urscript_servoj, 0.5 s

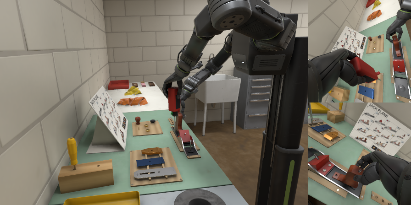R joints 21 56 -62 121 19 -49 63, 400 -147 966, -6 21 -98, 98 21 -1, 18, tips 10 24 104, 22 54 105, 5 55 105, -9 36 47, -19 35 43. L joints 112 47 -129 132 48 -40 68, 425 96 1138, -2 -2 -100, -79 61 0, 35, tips 5 -15 104, 19 -61 105, 5 -64 105, -11 -63 103, -24 -58 92. Torso joints 922. Base. Camera 427 993 1357, 10 -96 -27, -100 -9 -3
servoj([0.3749, 0.9793, -1.0799, 2.1076, 0.3384, -0.8470, 1.0933]) # right
rq_move(198) # right
set_thumb([0.010, 0.024, 0.104]) # right
set_index([0.022, 0.054, 0.105]) # right
set_middle([0.005, 0.055, 0.105]) # right
set_ring([-0.009, 0.036, 0.047]) # right
set_little([-0.019, 0.035, 0.043]) # right
servoj([1.9531, 0.8184, -2.2598, 2.2998, 0.8404, -0.6968, 1.1925]) # left
rq_move(144) # left
set_thumb([0.005, -0.015, 0.104]) # left
set_index([0.019, -0.061, 0.105]) # left
set_middle([0.005, -0.064, 0.105]) # left
set_ring([-0.011, -0.063, 0.103]) # left
set_little([-0.024, -0.058, 0.092]) # left
set_torso([0.922])
set_base([0.000, 0.000, 0.0000])

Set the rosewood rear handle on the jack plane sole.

servoj([0.3848, 0.9932, -1.0726, 2.1340, 0.3557, -0.8652, 1.0931]) # right
rq_move(162) # right
set_thumb([0.011, 0.015, 0.104]) # right
set_index([0.026, 0.060, 0.105]) # right
set_middle([0.006, 0.062, 0.105]) # right
set_ring([-0.009, 0.036, 0.048]) # right
set_little([-0.019, 0.035, 0.044]) # right
servoj([1.9562, 0.8188, -2.2595, 2.3019, 0.8432, -0.6982, 1.1919]) # left
rq_move(191) # left
set_thumb([0.016, -0.058, 0.085]) # left
set_index([0.017, -0.037, 0.096]) # left
set_middle([0.004, -0.048, 0.100]) # left
set_ring([-0.010, -0.056, 0.101]) # left
set_little([-0.023, -0.058, 0.091]) # left
set_base([0.000, 0.000, -0.0001])
